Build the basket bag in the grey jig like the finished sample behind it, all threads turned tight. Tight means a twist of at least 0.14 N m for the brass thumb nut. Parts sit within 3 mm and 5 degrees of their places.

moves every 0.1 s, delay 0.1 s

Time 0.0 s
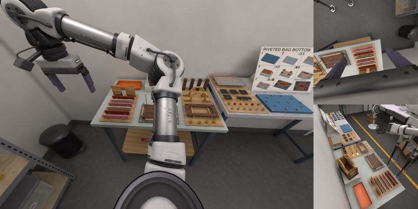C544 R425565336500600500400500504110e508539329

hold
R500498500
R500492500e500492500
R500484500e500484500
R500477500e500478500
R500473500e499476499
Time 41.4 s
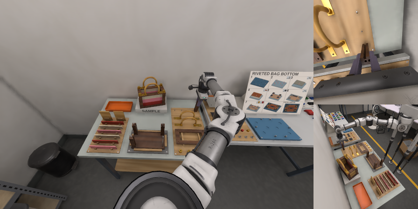C544 R580647400500600500503500600021e565578312

R494463493
R487457486
R480456479
R475459473499500501500
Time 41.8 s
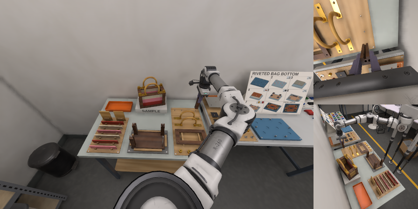C544 R578634397501600500503500600021e568571308

R470467468
R467473465
R464481462499500501500
R463486461
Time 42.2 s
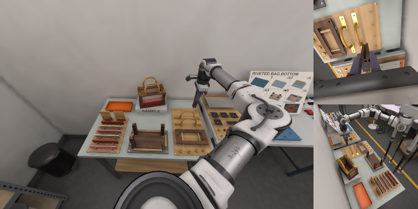C544 R566620385500600500504500600021e576561296

R462490460498500501500
R462491459
R462491459
R462491460499500502500
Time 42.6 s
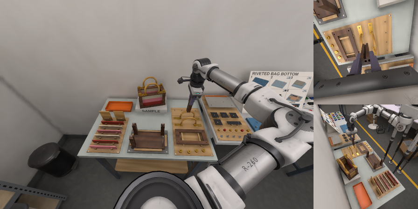C544 R551615369500600499503501600021e580555285

R462490460
R461491460
R461490460499500501500
R462491460
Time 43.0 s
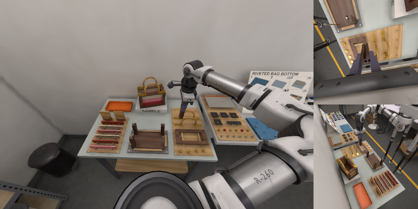C544 R536611353499600499503501600021e583550276

R462492459
R462493460499500501500e503506496
R462496461e504511501
R466500465
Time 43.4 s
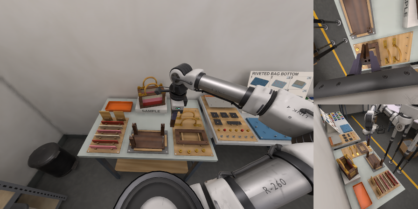C544 R519607335499600498503502600021e584549272

R476507474499500501500
R486512485
R494510495
hold
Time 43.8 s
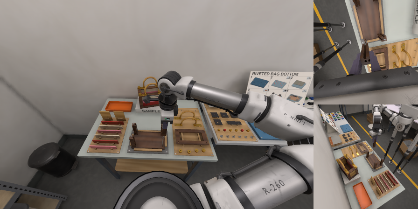C544 R511609326498600498503503600021e584549273

hold
hold
R500501500
R500504501
R500506501
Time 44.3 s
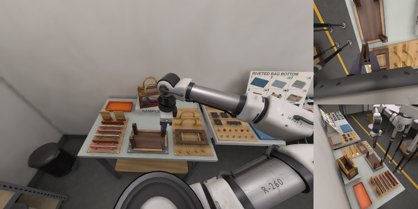C544 R510611325498600497503503600021e584550273

R500506500
R501506500
R500506500
R500506500
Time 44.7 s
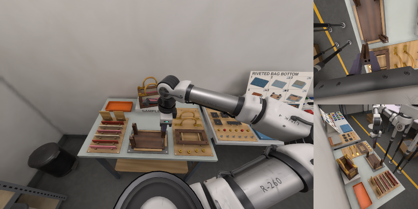C544 R510613326498600497503503600021e584551274

R500506500
R500506500
hold
hold
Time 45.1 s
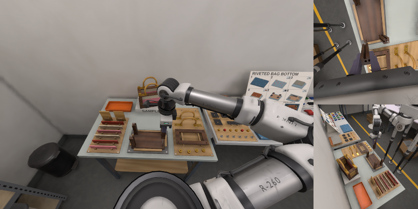C544 R510615325498600497503503600021e584552274

hold
R499509499501500499500
R499519498503500497500
R499529499
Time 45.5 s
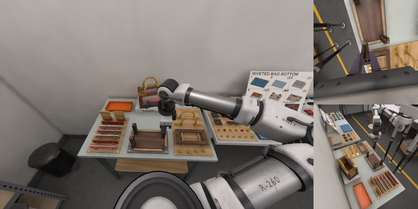C544 R510617325498600498504502600021e584552274

R499533500
R500536500
R500536499
R500534499
